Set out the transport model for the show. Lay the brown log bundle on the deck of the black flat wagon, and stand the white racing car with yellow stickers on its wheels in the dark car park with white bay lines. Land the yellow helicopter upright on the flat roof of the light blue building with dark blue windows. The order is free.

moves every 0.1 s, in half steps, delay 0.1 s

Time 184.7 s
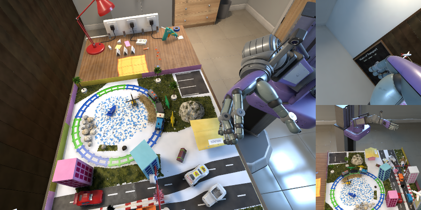C555 R545563279516515402402487482093t515490622i521603619m504605623r487605619l472602598e582577343

hold
R501498502
Ri501500500r500493502l500498501
Ri502500500m501500500r500464501l501481507
Rm502500500r501442485l504457503
Rm502500500r503439464l509439482
Ri501500500r504461461l509451468
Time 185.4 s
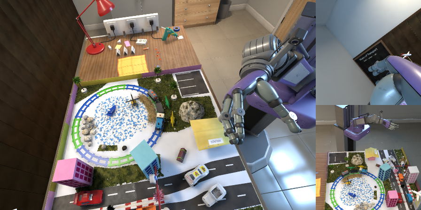C555 R545563279516515402402487482093t515490622i523603619m505605623r487559615l474571605e582577343

Rr503483472
Rl503493484
Rr500499494l502498494
R499508503505500504500t500504500i500497501m500496500r500500497l501499497
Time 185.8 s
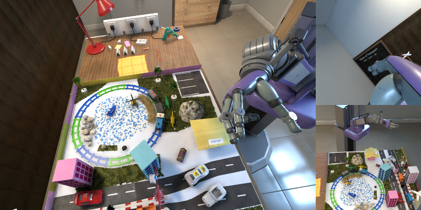C555 R545563279516515402402487482093t515490622i524603619m506605623r491531580l481533573e582577343

R500518504510500510500t500507500i500494502m500493500
R501532506517498518500t500510500i500491503m500490500l501500499
R501542506523496524500t500510500i500492502m500489500
R498550505527494528500t500504500i500497501m500495500
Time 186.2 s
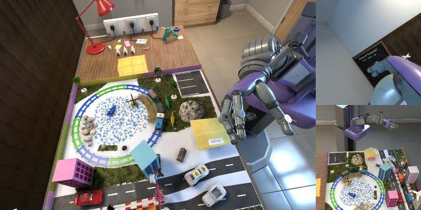C555 R545567280515523404404480480083t515498622i524596621m506597623r491532578l481532571e582579344

R496552505530494529500t500504500i500496501m500496500
R496554505530494529500t500505500m500497500r500500499l501500499
R494554506530492529500t500512500i500494501m500494500r500499496l501500497
R493556504530490529500t500501500i500499500m501500500r500499500l501500500
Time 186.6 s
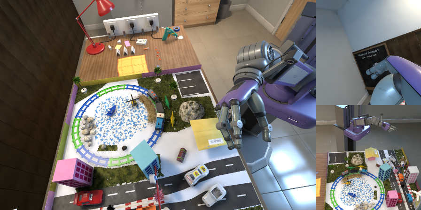C555 R544578281512544411410467471071t515505622i524591622m506591623r491532578l482532570e580582344

R493556504530490529500m500501500r500500501
R493558504530488529500
R494560506529488527500m500501500
R494560506529486527500t500499500
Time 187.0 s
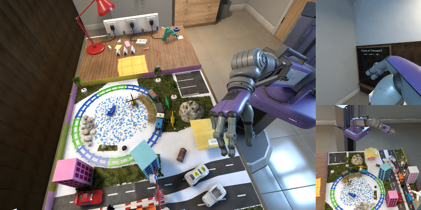C555 R543590282508562422420457457071t515505622i524591622m506590623r491531578l482532570e578586344

R496562505531484526500
R498564504530482524500
R498564504528482525500
R498564505528482525500
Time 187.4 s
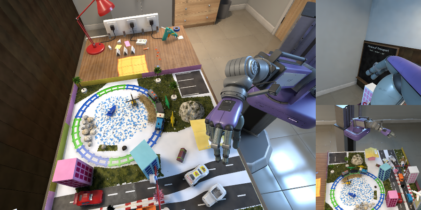C555 R542603283503577436434454441071t515504622i524591622m506591623r491531578l482532570e576591343

R498564505528480525500
R498566505527478524500
R498566505527476524500
R498566505527476524500
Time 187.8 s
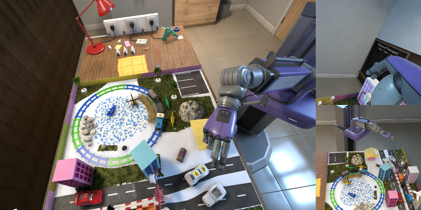C555 R541617284497587451451456425072t515504622i524591622m506591623r491531578l482532570e574596341

R499564507526474522500
R499566507526474522500
R498564505524472521500
R498564505523472519500
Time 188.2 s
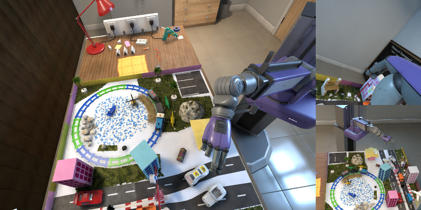C555 R541630286490593466471464411072t515504622i524591622m506591623r491531578l482532570e571602339

R498564505523470519500
R498566505523470519500
R498564505520468519500
R498564505520466519500
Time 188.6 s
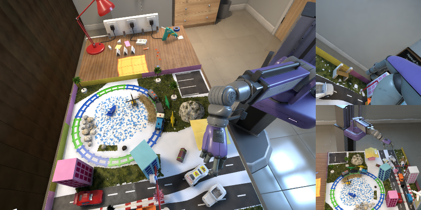C555 R540643287483596477494476403072t515504622i524591622m506591623r491531578l482532570e568608337

R499564507519466517500
R499564507519466517500
R502566508518466515500
R502566508518464515500
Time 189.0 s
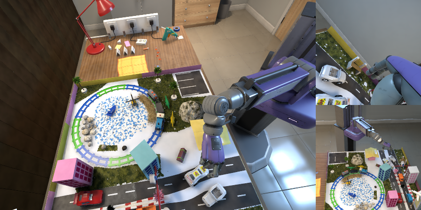C555 R540656288476596484519488402072t515504622i524591622m506591623r491531578l482532570e564616334

R503568510515462514500
R502566508513464511500
R503562510512468509500
R502556508510472506500
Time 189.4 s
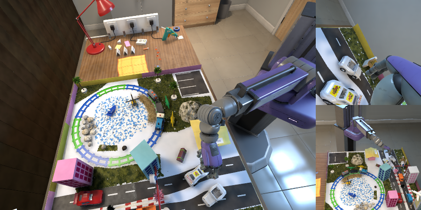C555 R540669290471595487542500409072t515504622i524591622m506591623r491531578l482532570e561624332

R501550506507478505500
R499534503505486502500
hold
R500502500
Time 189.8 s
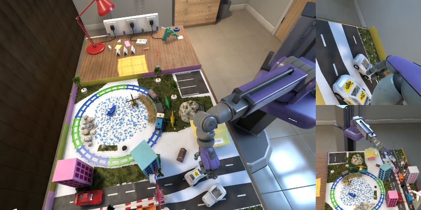C555 R540678291470595487554506416072t515504622i524591622m506591623r491531578l482532570e559629330

R501498502500500500500
hold
R500504500
R492526493
R484546488
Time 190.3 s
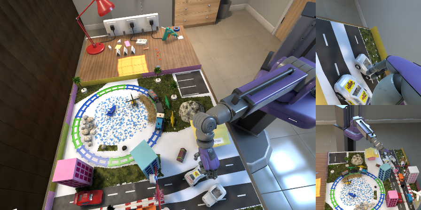C555 R540678290470595488554506416072t515504622i524591622m506591623r491531578l482532570e559630330

R480556489
R482552489
R489538493
R493526495
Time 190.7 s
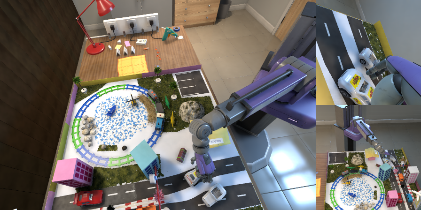C555 R536689288470595488554506416072t515504622i524591622m506591623r491531578l482532570e555638328

hold
hold
R501498502
hold
hold
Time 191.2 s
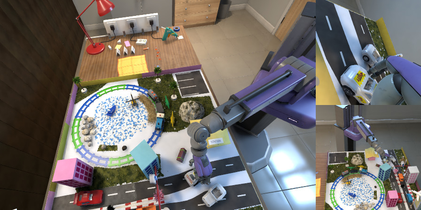C555 R536691288470595488554506416072t515504622i524591622m506591623r491531578l482532570e555640327

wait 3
R501498502
hold
hold
Rt500501500i500498501
Rt500504500i500492501m500496500
Rt500505500m500495500
Ri500495500m500495500
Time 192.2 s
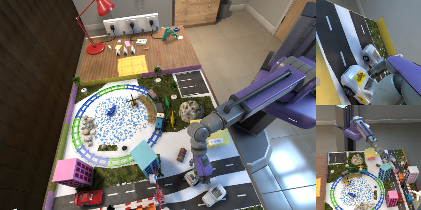C555 R536691288470595488554506416064t515507622i524585623m506588623r491531578l482532570e555640327

Rt500503500i500498500m500495500
Ri500498500m500495500
Rt500502500i500497500m500495500
Rt500503500m500495500
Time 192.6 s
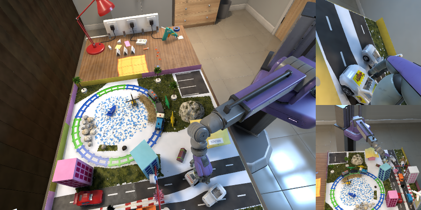C555 R536691288470595488554506416057t515511622i524582623m506582623r491531578l482532570e555640327

Rt500504500m500495500
Rt500504500i500497500m500495500
Rt500504500i500497500m500494500
Rt500503500i500497500m500494500
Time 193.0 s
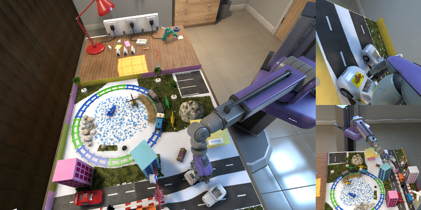C555 R536691288470595488554506416048t515515622i524579623m506576623r491531578l482532570e555640327

Rt500503500i500496500m500494500
Rt500498500i500495500m500500499
Ri500494500
Rt500505499i500498500m500496499r500500499
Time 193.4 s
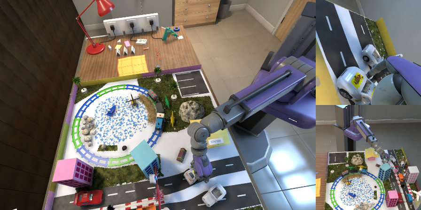C555 R536691288470595488554506416047t515513622i524575623m506575623r491531578l482532570e555640327

Rt501515498i499496500m500492499r500499496l501500498
Rt502522496i499493499m500489498l502499496
Rt502521495i499491498r500499496
R500498500t501522495i499489498m499488497r500499496l502499496
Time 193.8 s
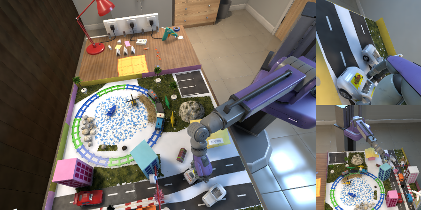C555 R536691288470595488554506416043t516516622i524575623m507573623r492531575l483531567e555640327

Rt501521495r500499496l501499496
Rr500499496l501499496
Rr500499496l501500496
Rr500499496l501500497
R501492502r500499496l501500497
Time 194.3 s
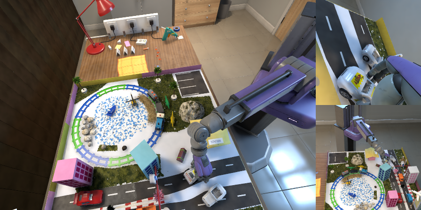C555 R536691288470595488554506416042t515516622i523574623m506572623r492529570l483530561e555639327

R501470502r500499496
R500442504
R496412509m500488496r500500496l500501499
R491396521
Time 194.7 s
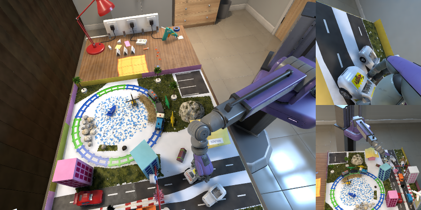C555 R536684288470595488554506416042t515516622i523574623m506572623r492528567l484530559e555632328

R484390537
R477396552
R469406566r500500497l500501500
R459414578500502500500
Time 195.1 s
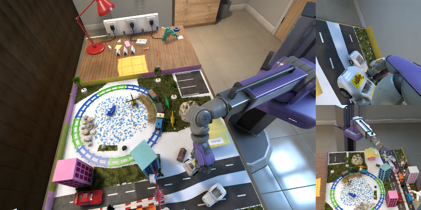C555 R532664295470595487554506416042t515516622i523574623m506572623r492528565l483531557e551615335

R453426587
R449434593500504500500
R447444597
R446450600502504499500
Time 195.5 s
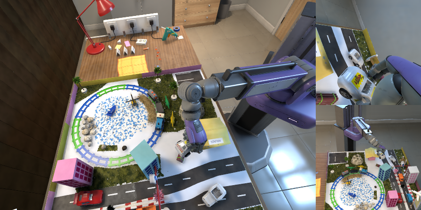C555 R524650312470594487553505415042t515516622i523574623m506572623r492528563l483531557e543604349

R443456602502504499500
R444460603
R445464605501506502500
R447468609501506502500
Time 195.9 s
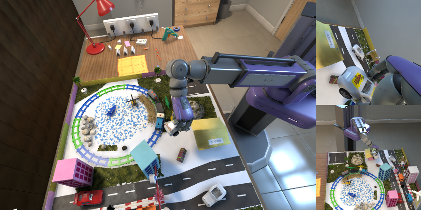C555 R513641331470595488551505414042t515516622i523574623m506572623r492528563l483531557e533597365

R449472609503508501500
R452476610502508499500t500520496i500490499m499487496
R457480614502508499500
R462484616500508500500
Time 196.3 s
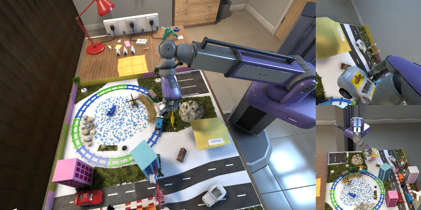C555 R503636352469595490546505412042t515516622i524574623m506572623r492528563l483531557e525593383

R471486620501510502500
R481490621501512502500
R496496622503512501500
R508502620502512499500
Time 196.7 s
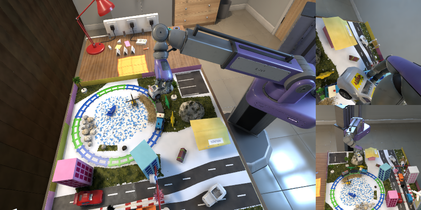C555 R498634375468594491541505409042t515516622i524574623m506572623r492528563l483531557e523591403

R523508618502514499500
R537514614502514499500
R553520606503514501500
R565526599503514501500
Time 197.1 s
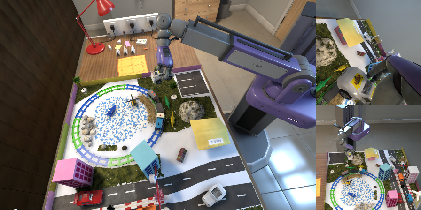C555 R502636398468595494532505406042t515516622i524574623m506572623r492528563l483531557e531593421

R574530589502512499500
R580536584502512499500
R586542575502512499500
R590550569502512499500
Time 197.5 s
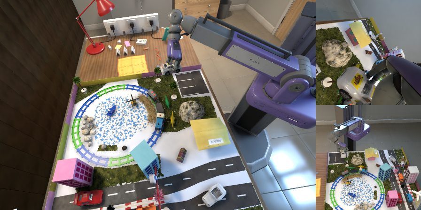C555 R516642416467594497524506403042t515516622i524574623m506572623r492528563l483531557e547600434

R590558561502510499500
R586566555502508499500
R581576546502508499500
R575586538501508497500
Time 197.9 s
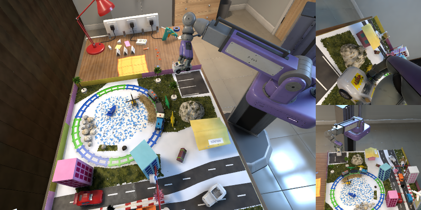C555 R533654428467594500518506402042t515516622i524574623m506572623r492528563l483531557e564611442

R562598529
R547604522502504499500
R530602513
R517592506t502521496i499491499
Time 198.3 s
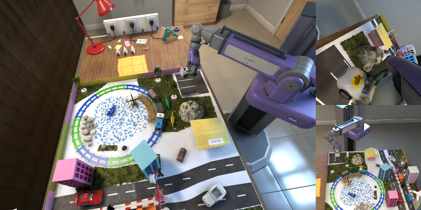C555 R544673434467594501514506401042t515516622i524574623m506572623r492528563l483531557e574627445

R508578502
R502558499
R501532497
hold
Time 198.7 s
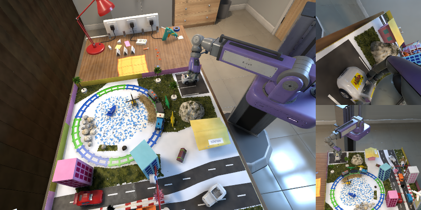C555 R546687434467595501514506401042t515516622i524574623m506572623r492528563l483531557e574637445

hold
R500498500
hold
R500502500
R502506499
